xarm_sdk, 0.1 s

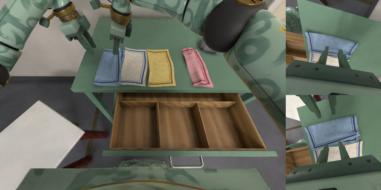R 621 117 880, 0 32 -95, 100 0 0, 32. L 622 221 882, 0 -21 -98, 100 0 0, 31. Base. Head 0 60. Camera 212 0 1187, 50 0 -87, 0 -100 0
right.set_servo_cartesian([621.0, 117.0, 879.9, 179.7, -18.6, 90.0])
right.set_gripper_position(245)
left.set_servo_cartesian([621.6, 220.7, 882.2, -179.9, 12.0, 90.1])
left.set_gripper_position(238)
base.move(0.0, 0.0, 0.0)
head.move(0.1, 60.0)

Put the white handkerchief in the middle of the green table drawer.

right.set_servo_cartesian([620.7, 118.1, 870.1, 179.7, -18.6, 90.0])
left.set_servo_cartesian([620.3, 219.0, 872.4, -179.8, 12.5, 90.1])
